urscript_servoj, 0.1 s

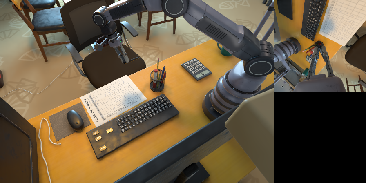R joints -6 58 59 6 89 93, 497 75 232, -42 6 -90, 91 4 -42, 9. Camera 210 590 781, 24 -54 -80, -92 -39 -1
servoj([-0.1093, 1.0046, 1.0216, 0.1044, 1.5464, 1.6303])
rq_move(231)

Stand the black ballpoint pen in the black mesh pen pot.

servoj([-0.0447, 0.9537, 1.0649, 0.1967, 1.6087, 1.4777])
rq_move(255)
